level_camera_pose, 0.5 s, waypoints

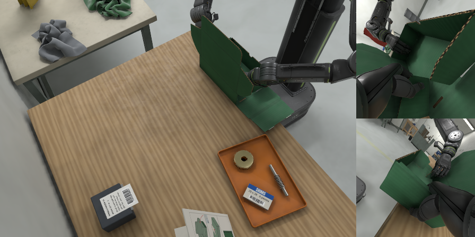R 108 1070 935, 2 100 -7, 51 -7 -86, 12, tips 12 33 103, 17 54 104, 3 60 104, -10 56 101, -23 58 91. L 192 1050 727, -26 95 -19, 52 -2 -85, 0, tips 24 -40 102, 17 -44 105, 4 -37 101, -10 -35 100, -23 -47 91. Base. Camera 1872, -5 87 49, 100 6 0
R527768484502600493551493414012t500500500i500500500m500500500r500500500l500500500 L548762432474595481552498415000t500500500i500500500m500500500r500500500l500500500 B500500500

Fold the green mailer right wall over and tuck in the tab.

R527772484503600493551493414000t501504499i500501501r500499500 L548762432473595482552498415000t491470479i499522487m500501499
